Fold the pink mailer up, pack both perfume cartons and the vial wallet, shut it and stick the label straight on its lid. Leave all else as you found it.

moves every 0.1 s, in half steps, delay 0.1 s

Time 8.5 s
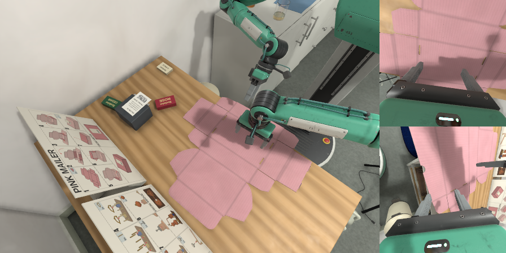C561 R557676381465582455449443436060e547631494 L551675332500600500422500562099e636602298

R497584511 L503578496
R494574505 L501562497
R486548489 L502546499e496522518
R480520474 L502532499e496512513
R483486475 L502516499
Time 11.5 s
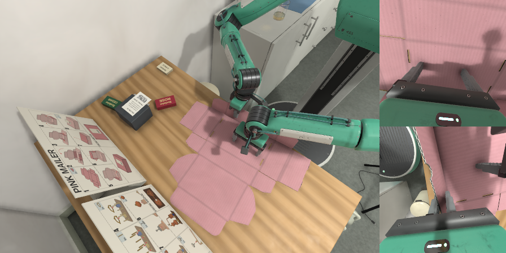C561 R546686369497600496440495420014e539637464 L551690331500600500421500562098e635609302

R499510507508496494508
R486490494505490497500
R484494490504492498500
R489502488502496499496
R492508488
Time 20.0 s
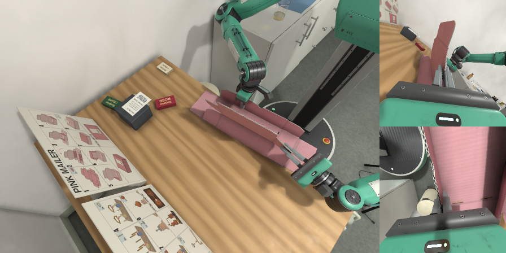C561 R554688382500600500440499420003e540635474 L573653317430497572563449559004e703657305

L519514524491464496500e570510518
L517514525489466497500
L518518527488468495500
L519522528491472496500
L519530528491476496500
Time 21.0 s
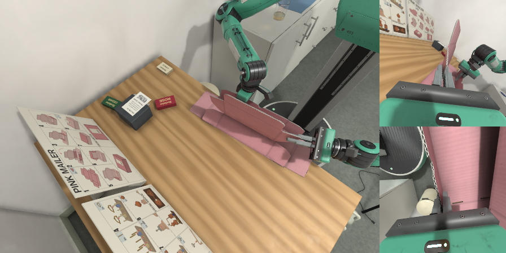C561 R554688382499600500440499420003e540635474 L580656325406506532528465589004e725658310

L505526504
hold
hold
hold
hold
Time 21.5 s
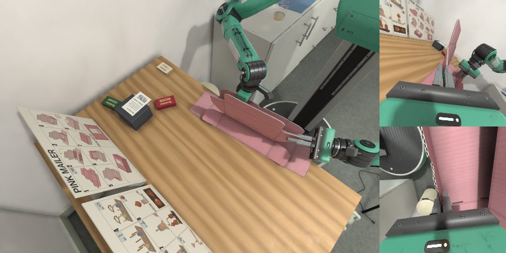C561 R554688382499600500440499420003e540635474 L580656325406507532528465589004e725658310

hold
hold
hold
hold
hold
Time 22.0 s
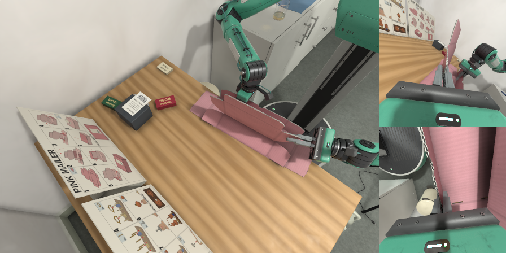C561 R554688382499600500440499420003e540635474 L580657325406507532528465589004e725658310

hold
hold
L490494485495500496500
L476470467488504499500
L473460464481510507500
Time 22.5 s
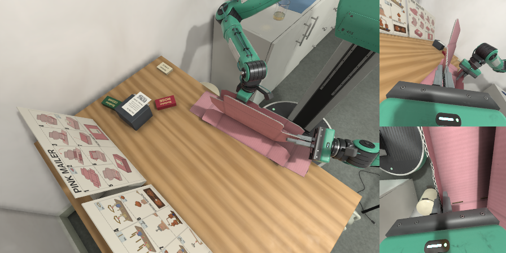C561 R554688382499600499440499420003e540635474 L578655323406509533528467590002e722656306

L480468474476514515500
L488476481471518522500
L494480488468524525500
R502500504502502499500 L500488496466524526500
L505496502464522527500
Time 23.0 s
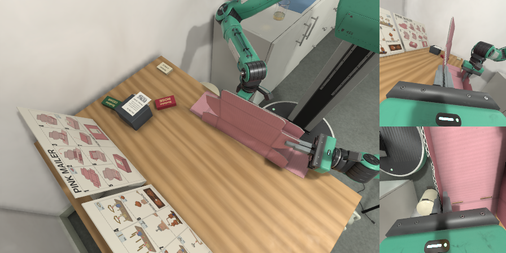C561 R554688381499600499439499420003e540635474 L574648318412502548547495588002e713659309

L509502504463522528500
L510504506462520526500e477500498
L512508510459518525500e484498495
L515510512457516526500e489498497
L516514514457514526500e495498498
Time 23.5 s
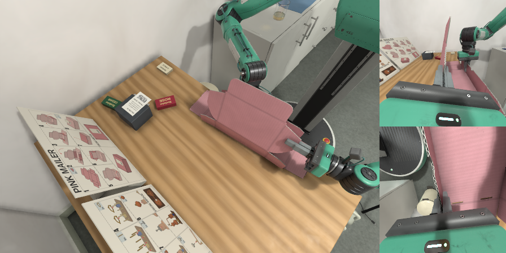C561 R554688381499600499439499421003e540635474 L576650320423501564560536572002e708659310

L516514514461512524500
R501500502 L513510507474508515500
L506502499491502505500
L497494490512496492500
L491488482528490481500
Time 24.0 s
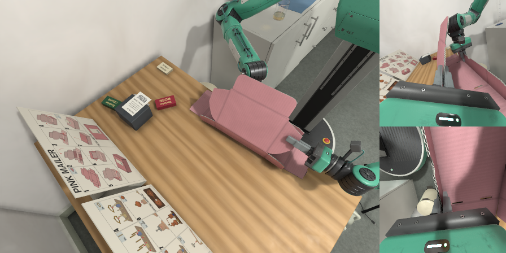C561 R554688381499600500439499421003e540635474 L578652323427506568559556558003e707659309

R502500504 L488484477537488476500
L488484477537486476500
L488484477539486476500
L489484479537488476500e501494488
L493490486524492485500
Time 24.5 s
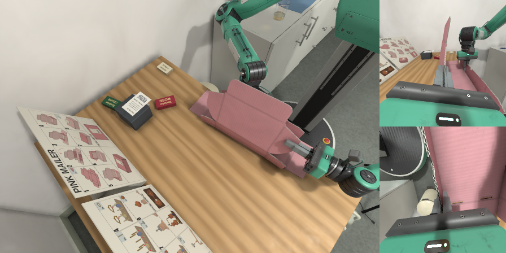C561 R554688381499600499439499420003e540635474 L574648318421500561560518578002e707658308

hold
hold
hold
L503496501500500500524
hold
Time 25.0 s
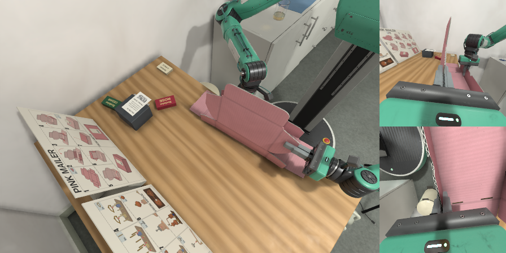C561 R554688381499600499439499420003e540635474 L573648316420500560559510580010e707658307

hold
L503500501
L519492488
L547480465501498497500
L555478449507492487500
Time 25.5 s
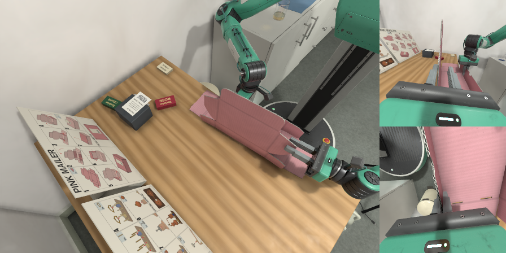C561 R554688381500600500439499421003e540635474 L578646313419500559559510580026e711657306

L536490448517484471500
R495500489 L512506453523478457496e536450443
R481500472 L499514458526474449500
R471500456 L494518458525472444494
R468500451 L494520458527470443500
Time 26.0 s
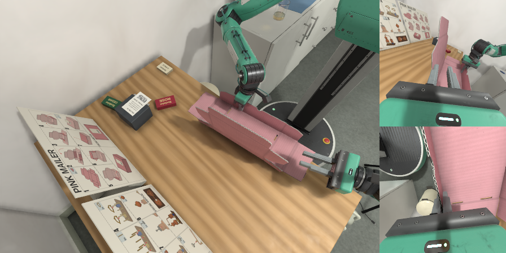C561 R551688376500600500439500421003e540637469 L581647300413524544538473589019e720643291

R468500451 L494520458529468443496
R469500453 L496518462529470443500
R469500453 L496518462529470443496
R468500451 L499520462529470443500
R476500463 L497520463529470443500
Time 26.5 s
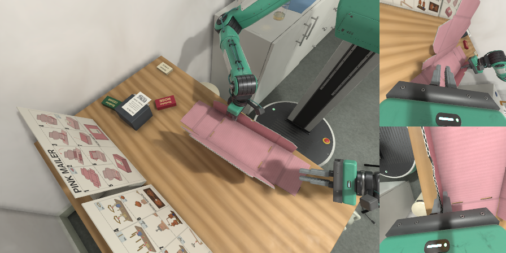C561 R542688363500600500439500421003e538638456 L580653289425558531489443581011e714628278

R489500483 L495518464528470445500
L492518466525472452496
L488520468522474455500
L478524466516478465495
L463530467510484479500
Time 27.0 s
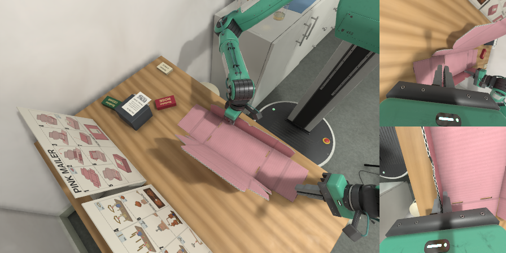C561 R541688360500600499439499421003e538638454 L576659279447579530445441560000e697622275

L445538467501490497500
L426542468490496516500e441516521
L435536475486498521500
L469516489
L493502499
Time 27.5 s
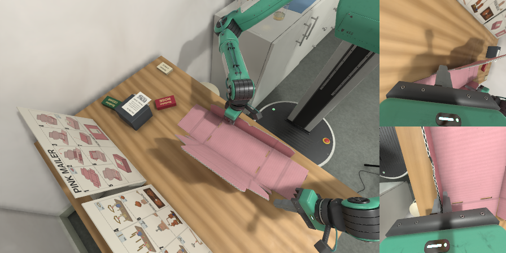C561 R541688360500600500439499421003e538638454 L562668272441577525446440559000e685625279

hold
hold
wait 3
L485536505513500500500
L472574512528502497500
L477582525533502494500
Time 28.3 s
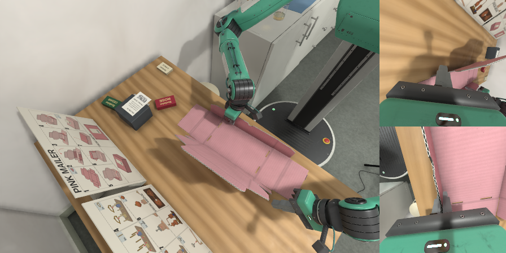C561 R541688361499600499439499421003e538638454 L560673273441575529446437556000e680628283

L495564534528500493500
L522538547521498489500
L543516559516500487500
L547494561503500487500e545506486
L543486563490500489500e545494479
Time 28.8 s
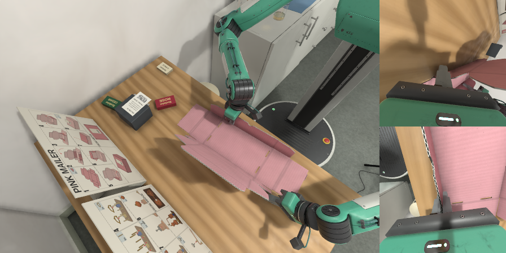C561 R540688361500600500439499421003e538638454 L563685284448572545440431542000e682633285

L531488570478502487500e529488483
L515488573469502482500
L497490573466502477500
L480492566466500477500
L464498557467498479500
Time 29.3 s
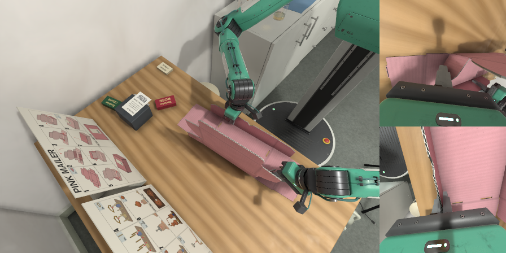C561 R541688361500600500439500420003e538638454 L567682302461589525431454556000e679628283

L452504547470498481500
L442508532477498481500
L436512519479498481500
L437514503486498485500
L444512492490498489500
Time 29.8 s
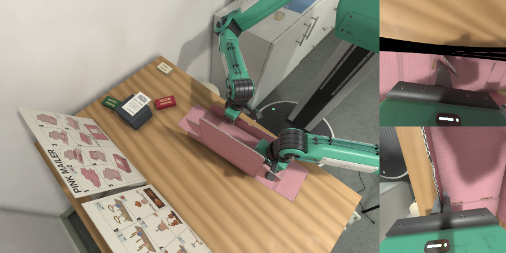C561 R540688361500600500439500421003e538638454 L552685311478597502424481562000e653623294

L469506491
L494498501e485490505
L522484525502500499500
L542466548504500498500
L550446553498500501500
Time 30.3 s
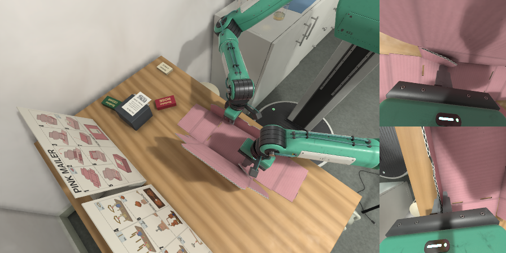C561 R540688361499600500439499421003e538638454 L549684313482598500423486562000e651621295

L551430543492500506500
L558428535492500506500
L570436527496500505500e540486464
L587460521504500498500e552492462
L605484516512500489500
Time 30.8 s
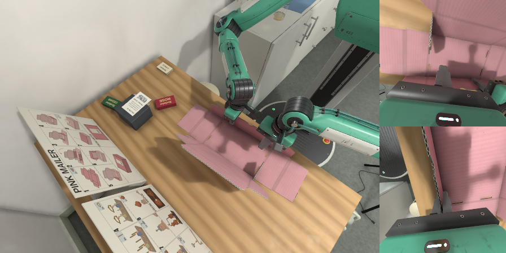C561 R540688361499600500439499421003e538638454 L564667323478597495423486563000e662619285

L611498515518500486500
L606506513518500486500
L581530510512500489500
L553556507508500494500
L523578502
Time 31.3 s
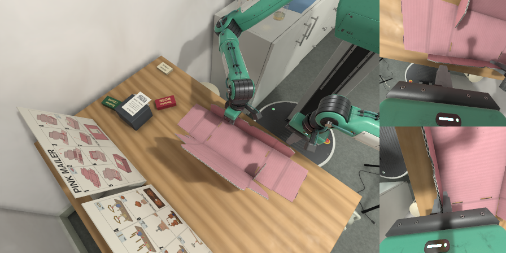C561 R540688361499600500439499421003e538638454 L589671327488599507422486561000e679625281

L504582491e511526512
L485554471
L467518452500500500500
L449502457
L436498472
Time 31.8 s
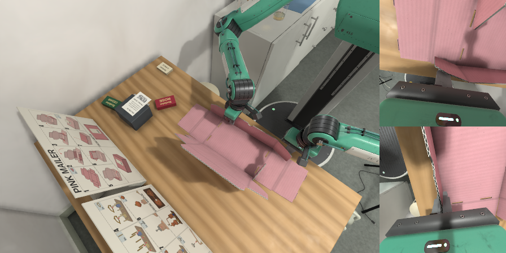C561 R540688361499600500438499421003e538638454 L586685320489599509422486561000e677627283

L431498497
L433498518
L444498540
L457496553e446498530
L476496555
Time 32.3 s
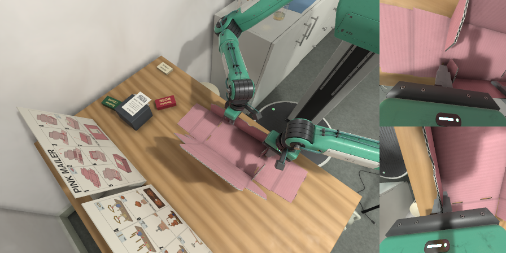C561 R540688361499600500439499421003e538638454 L569685323489599509422486561000e662627290

L491496545
L500500527
hold
hold
hold
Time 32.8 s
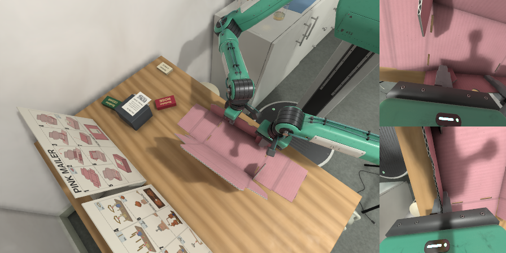C561 R540688361499600500439499421003e538638454 L566685331489599508422486561000e659627293

L504458498
L503420492500500500510
L498412479494500501509
L496430462484500504518
L491456433472498507500e497456477
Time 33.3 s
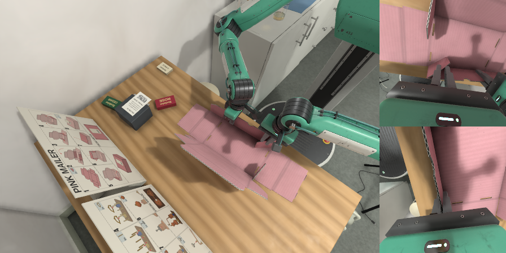C561 R540688361499600500439499421003e538638454 L565669327487599503422488561010e658620288

L485480409462496513532e502460477
L483496405460498514500e504470482
L484506416465498511500e502484490
L485528440479498506500e498500501
L486548464490500503500e494514510
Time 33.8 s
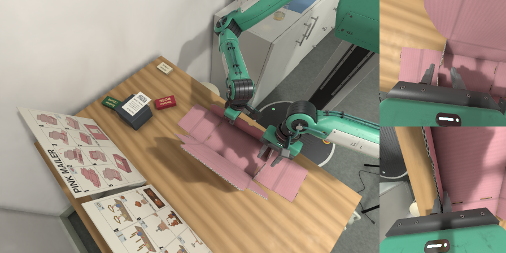C561 R540688361499600500439499421003e538638454 L561670305479594474421499561042e658614285

L486558480e490520516
L488556486498500501496
L492534493
L496510502501500502460
L497498504
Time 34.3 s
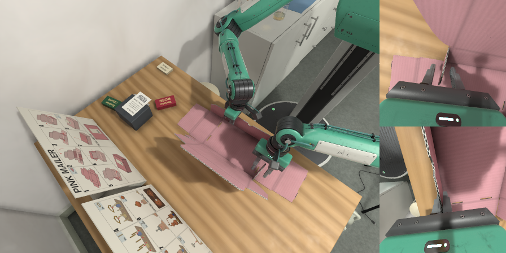C561 R540688361499600500439499421003e538638454 L557681302478594472421500562017e657618288

L501498502500500500500
hold
L504500500498500501500
L506502504486500512500
L511506508472500521500
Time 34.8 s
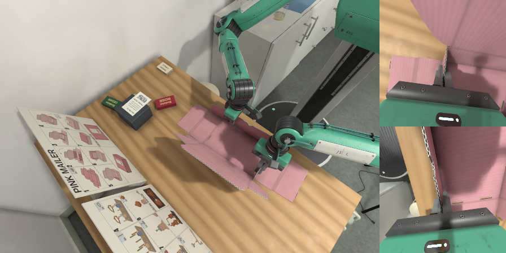C561 R540688361499600500439499421003e538638454 L557681302475592468421500562002e657619288

L512508510468500525500
L512510510468500525500
L509510509468500525500e505520509
L509512509469500523500e501518511
L505516506480500514500
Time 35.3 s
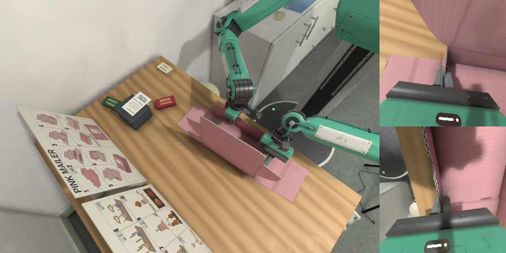C561 R540688361499600499439499421003e538638454 L559684305456569443421500562002e661624289

L504518503
L503520501
hold
hold
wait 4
R502498499502500499521
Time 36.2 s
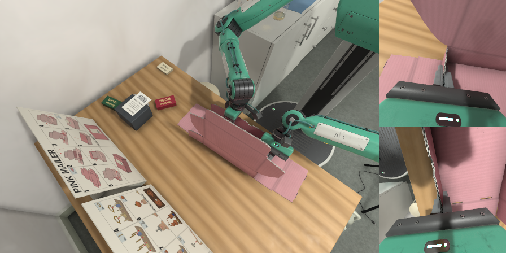C561 R541688361499600499439499421003e538638454 L559684305455567442421500562002e661625290

hold
hold
R500498500
R500474500
R500428500
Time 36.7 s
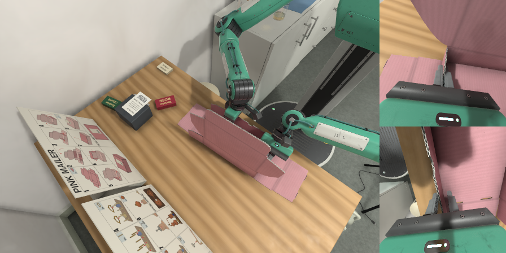C561 R541687361500600500439500421024e538638454 L559684305454567442421500562002e661625290

R496402500499504498500
R487404500500512496500
R470428502503528492500e470458493
R445458503503548487500e469454500
R428478503503564483495e482472505
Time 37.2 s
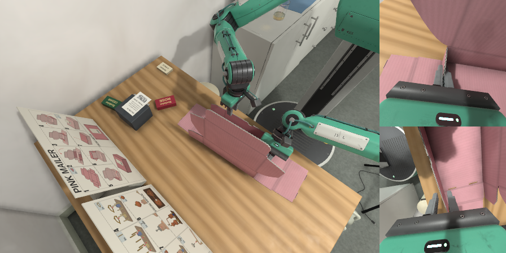C561 R533666361505600500424504435024e531628453 L559684305454567442421500562002e661625290

R423486503501570479500
R421490504503572480491
R420492505503570480500
R418490502502572481496
R420488501502572481500
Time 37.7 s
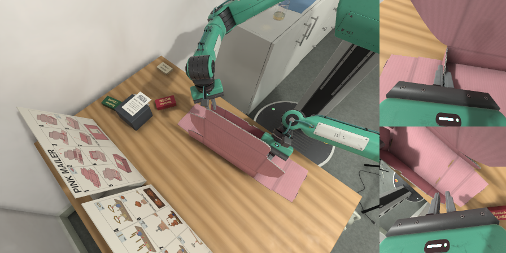C561 R512663362522597493403522496011e530627453 L559684305455567442421500562002e661625289

R420490498502570481500
R421492495500566482500
R427496484495558482496
R434502471489546483500
R443510450484530486495
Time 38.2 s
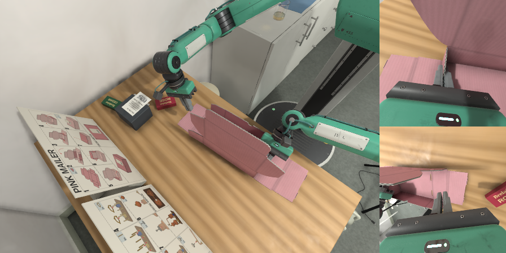C561 R491662359531592475422540547003e529626447 L559684305455567442421500562002e661625289

R453518430474516489500
R461522414466504490500
R464526408462498492500
R473520426470498495500
R490510463
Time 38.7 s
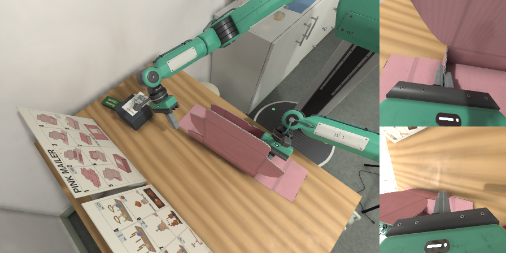C561 R480668339539577450430560539000e530624427 L559684305455567442421500562002e661625289

R500500491495498503500
hold
hold
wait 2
R502500499
hold
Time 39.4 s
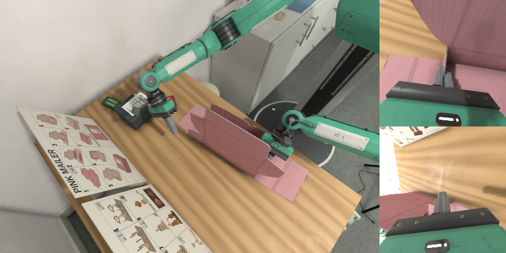C561 R480669338538577448429560537000e531624426 L559684305455567442421500562002e661625290

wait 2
R523538497497500495500
R543576496493500490500
R553582507492500488500
R551558521492500493500
R553532543497500499500
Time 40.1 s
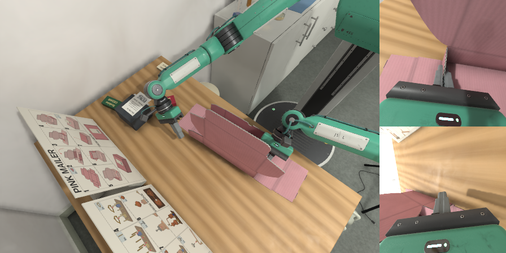C561 R488682339543571445433566534000e537634430 L559684305455567442421500562002e661625289

R554512558502502508500e521544599
R558502556506506520500
R565502543508508529500
R573504524510510537500
R575506502513510538500
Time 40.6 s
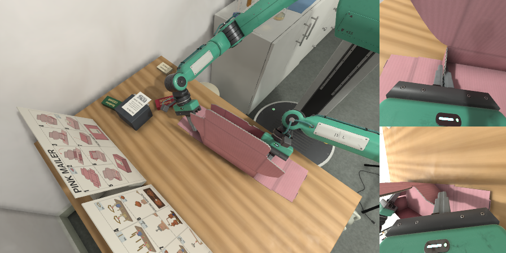C561 R504685352527580446425553540000e544644459 L559684305455567442421500562002e661625289

R572508479512512537500
R563508461513514534500
R551508445513512529500
R536506434513510525500
R521504431509508518500
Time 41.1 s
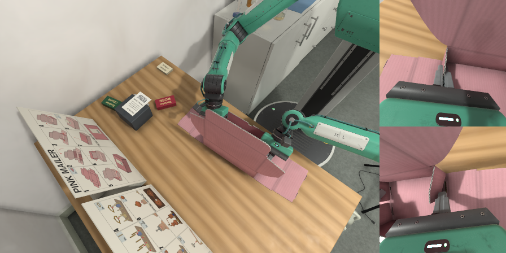C561 R520688343494589455418522553000e548649454 L559684305455567442421500562002e661625290

R508500436508506512500
R501498462505504506500
R501492488
R506462517
R512426537
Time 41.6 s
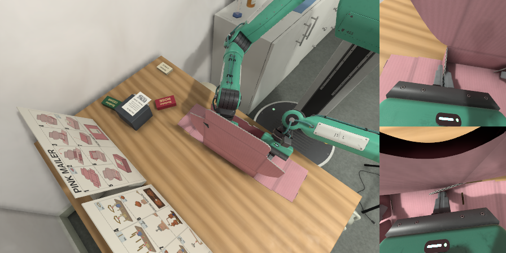C561 R522687333486591460419512558000e548649446 L559684305455567442421500562002e661625290

R516412548501500497500
R513422556506500495500
R511450575514500488500
R511476596522500482500
R511492609528498479500
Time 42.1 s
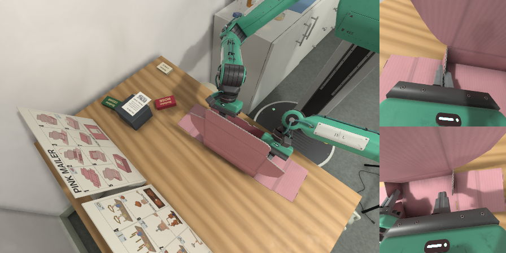C561 R525669349491594466420513559000e543643457 L559684305455567442421500562002e661625290

R510496612528498479500
R509500605528500479500
R506510596526500480500
R505538567517500485500
R503566537509500491500
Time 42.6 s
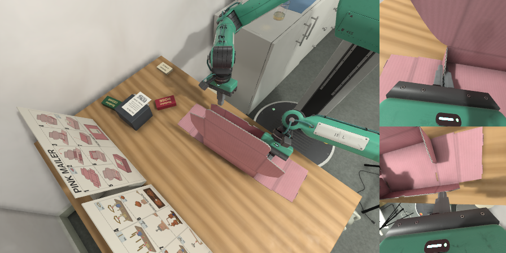C561 R527670376508599488422514561000e542638471 L559684305455567442421500562002e661625290

R496576509505500497500
R487572491
R474542471
R467514452500500500500
R476500436
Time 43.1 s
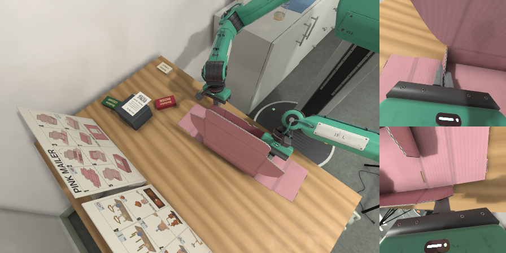C561 R523686375511599492423514562000e543642466 L559684305455567442421500562002e661625290

R494498431
R517498433
R535498442
R552498456
R561498471
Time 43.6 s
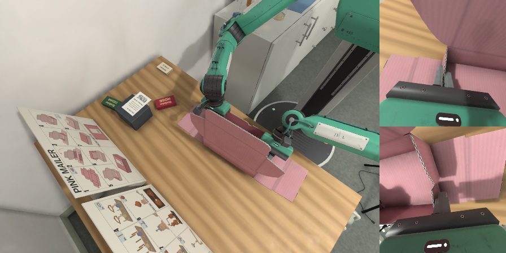C561 R525686358511599492423514562000e544645451 L559684305455567442421500561002e661625290

R559500488
R547500501
R527500504
hold
hold
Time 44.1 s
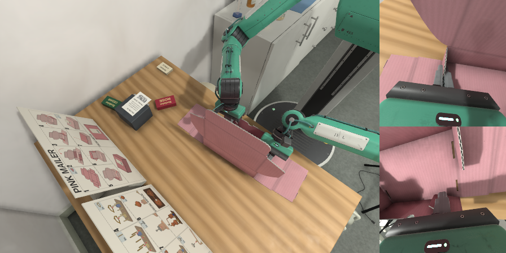C561 R537686356510599491423514562000e547648451 L559684305455567442421500561002e661625290

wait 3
R500500500
hold
hold
R497456499
R493416499e467468492
R476414501493498499500e455452509
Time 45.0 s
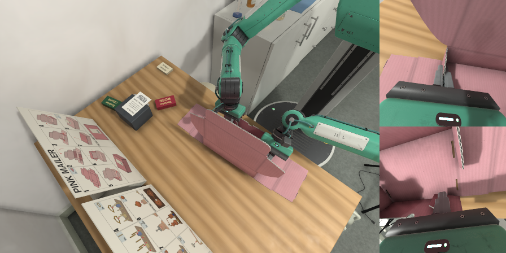C561 R536680356511599491423514562000e544644450 L559684305455567442421500561002e661625290

R454438508483496497500e465460529
R423468517471494497500
R399492522463492499500 L502520499499500503500
R389502525459492499500 L504518498505500509500
R389502525458492497500 L505518497510500515500
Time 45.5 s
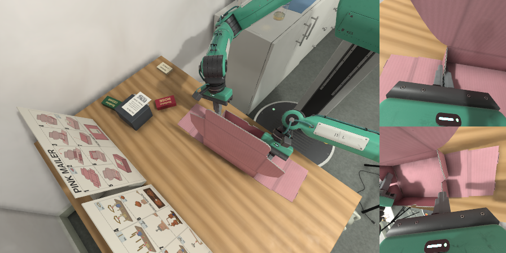C561 R517669360513594469420528553000e539637464 L559684305454567442421499561002e662625289

R391502524458492497500 L505518497512500519500
R391500524459492499500 L505518497511500517500
R390502527459492499500 L504518498507500510500
R396506526462492499500 L502518499503500505500
R420528519469494500500
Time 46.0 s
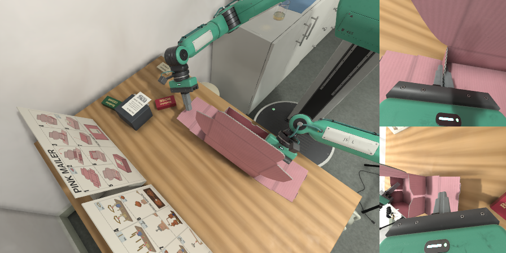C561 R487670367520575437418548532000e540637468 L560684304447567448422485561002e668627287

R450550508480498501500
R483568497491498500500
R506570490
R526548480
R537518472502502504513 L501518502498500501500
